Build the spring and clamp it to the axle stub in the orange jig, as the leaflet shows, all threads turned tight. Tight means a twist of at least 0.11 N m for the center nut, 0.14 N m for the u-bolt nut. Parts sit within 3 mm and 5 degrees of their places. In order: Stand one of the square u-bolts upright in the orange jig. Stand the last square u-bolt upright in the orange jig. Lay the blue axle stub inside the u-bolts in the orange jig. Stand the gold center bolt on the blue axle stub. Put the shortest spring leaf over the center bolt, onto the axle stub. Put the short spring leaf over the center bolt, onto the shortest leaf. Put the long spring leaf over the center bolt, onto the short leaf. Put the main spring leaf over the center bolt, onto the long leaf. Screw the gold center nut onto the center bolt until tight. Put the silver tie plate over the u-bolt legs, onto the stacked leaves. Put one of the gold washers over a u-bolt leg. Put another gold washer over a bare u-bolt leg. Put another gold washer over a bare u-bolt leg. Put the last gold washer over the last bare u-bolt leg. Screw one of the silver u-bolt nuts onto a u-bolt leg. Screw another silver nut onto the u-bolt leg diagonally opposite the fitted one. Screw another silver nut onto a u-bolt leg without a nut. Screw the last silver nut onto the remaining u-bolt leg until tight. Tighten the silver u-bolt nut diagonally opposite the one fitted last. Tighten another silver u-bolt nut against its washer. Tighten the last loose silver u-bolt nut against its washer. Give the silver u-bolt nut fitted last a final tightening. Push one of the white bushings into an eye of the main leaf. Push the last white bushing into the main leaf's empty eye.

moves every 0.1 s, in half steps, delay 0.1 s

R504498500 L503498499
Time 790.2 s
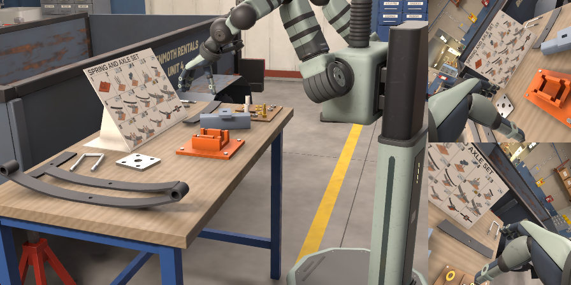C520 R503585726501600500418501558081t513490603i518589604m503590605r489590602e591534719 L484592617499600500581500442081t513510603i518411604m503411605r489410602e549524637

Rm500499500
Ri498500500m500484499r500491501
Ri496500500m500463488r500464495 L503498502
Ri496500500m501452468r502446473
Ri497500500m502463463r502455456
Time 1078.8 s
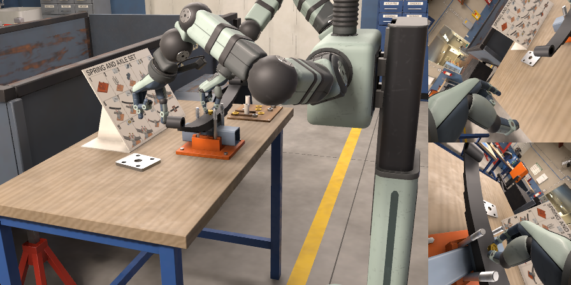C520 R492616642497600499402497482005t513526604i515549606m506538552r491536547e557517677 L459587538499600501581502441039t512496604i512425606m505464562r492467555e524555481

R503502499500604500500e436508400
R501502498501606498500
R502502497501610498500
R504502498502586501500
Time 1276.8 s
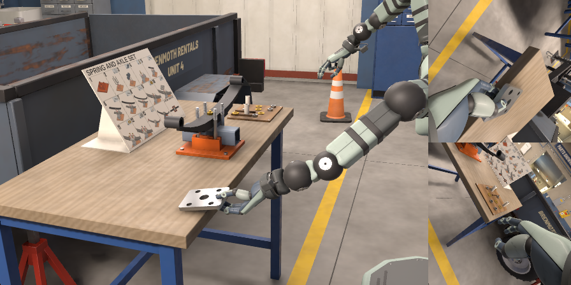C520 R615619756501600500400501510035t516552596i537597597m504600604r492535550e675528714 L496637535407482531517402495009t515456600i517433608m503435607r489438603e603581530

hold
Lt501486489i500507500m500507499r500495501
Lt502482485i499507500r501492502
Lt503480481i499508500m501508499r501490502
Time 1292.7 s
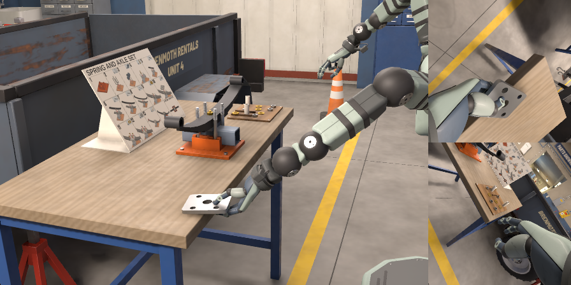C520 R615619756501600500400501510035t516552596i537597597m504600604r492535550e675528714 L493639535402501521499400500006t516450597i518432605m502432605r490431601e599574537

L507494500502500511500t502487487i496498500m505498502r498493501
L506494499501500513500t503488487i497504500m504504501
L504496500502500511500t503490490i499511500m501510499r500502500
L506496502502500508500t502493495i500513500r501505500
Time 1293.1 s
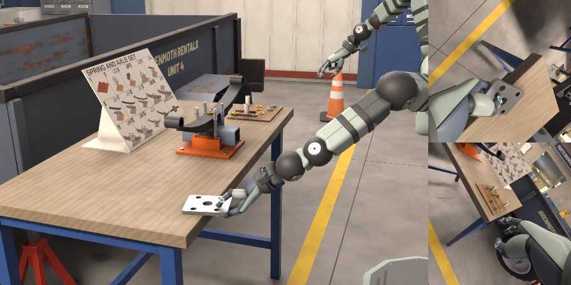C520 R615619756501600500400501510035t516552596i537597597m504600604r492535550e675528714 L494639535403493521507400499006t517443589i516424605m506423607r488423603e600576535

hold
hold
hold
hold
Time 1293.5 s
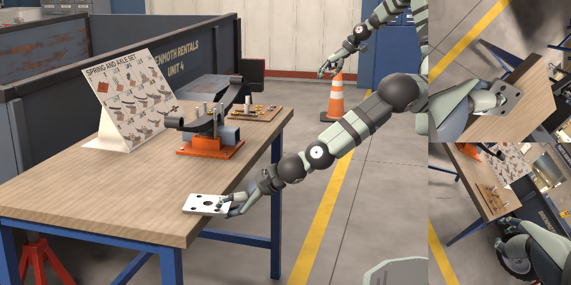C520 R615619756501600500400501510035t516552596i537597597m504600604r492535550e675528714 L494639535403491521509400499006t519444591i516425605m506425607r489425603e601577534

hold
L502490501
L502488501
L503486502
L503486502
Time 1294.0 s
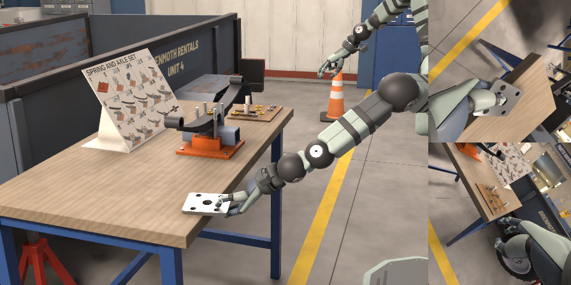C520 R615619756501600500400501510035t516552596i537597597m504600604r492535550e675528714 L494639535403491521509400499006t520444591i516425605m506425607r489426603e601577534

L501484503
L501484503
L501486503
hold
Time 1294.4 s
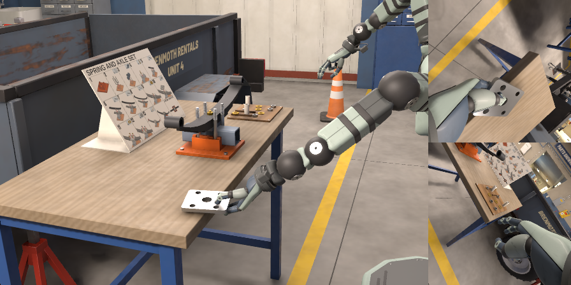C520 R615619756501600500400501510035t516552596i537597597m504600604r492535550e675528714 L494637535403491521509400499006t520443591i516425605m506425607r489426603e601576534

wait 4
L503492502
hold
L503492502501500503500
hold
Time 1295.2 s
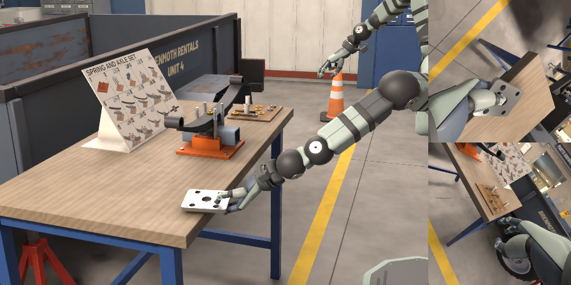C520 R615619756501600500400501510035t516552596i537597597m504600604r492535550e675528714 L494636535403491521509400499006t520443591i516425605m506425607r489426603e601575534

hold
L501484503e495492508
L498472503500502500500
L493464507499504502500
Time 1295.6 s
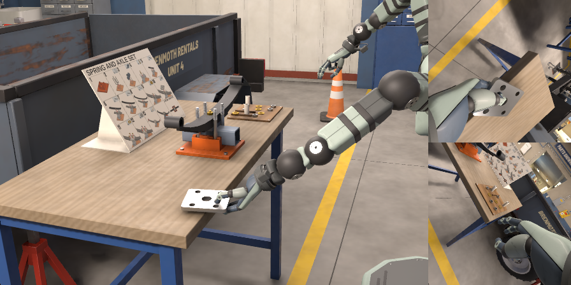C520 R615619755501600500400501510035t516552596i537597597m504600604r492535550e675528714 L494636535403491521509400499006t520443591i516425605m506425607r489426603e601575534

L489464510499504502500
L485468512
L484474514499502502500
L488482511499502502500
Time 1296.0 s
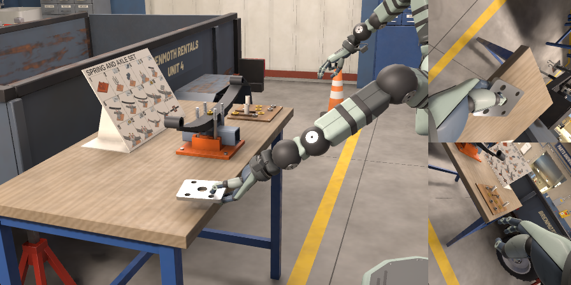C520 R615619756501600500400501510035t516552596i537597597m504600604r492535550e675528714 L491630537403491524509400499006t520443591i516425605m506425607r489426603e600572536

L491484511
L495486511500502500500
L495482516501504503500
L495480523
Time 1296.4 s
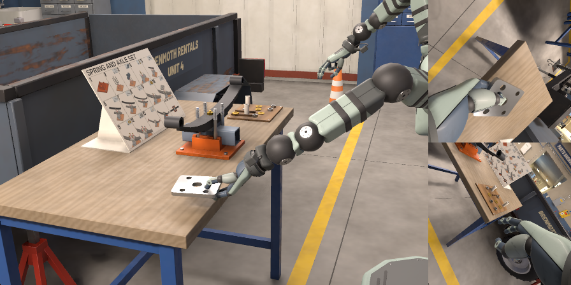C520 R615619756501600500400501510035t516552596i537597597m504600604r492535550e675528714 L488628539404491525509400500006t520443591i516425605m506425607r489426603e598572538

L498476529499502502500
L503470540499504502500
L509468546
L514468552499502502500
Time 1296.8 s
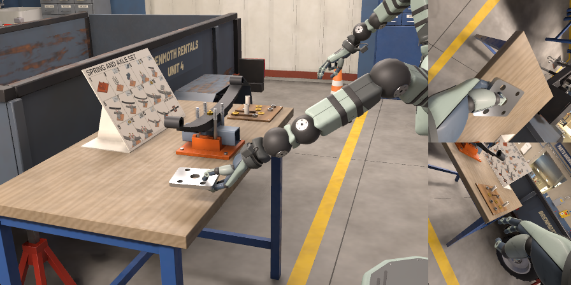C520 R615619756501600500400501510035t516552596i537597597m504600604r492535550e675528714 L487624545404491527509400500006t520443591i516425605m506425607r489426603e598569540

L516468553499502502500
L519468552
L520468551499502502500
L521470552499504502500
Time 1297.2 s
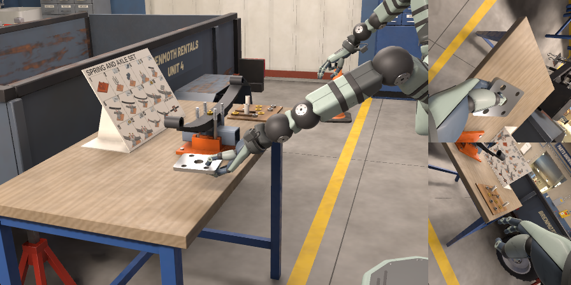C520 R615619756501600500400501510035t516552596i537597597m504600604r492535550e675528714 L489619554405491529510400501006t520443591i516425605m506425607r489426603e600562542

L523470553
L523470553e505468522
L520468553500502500500e505470525
L520470553e505474522
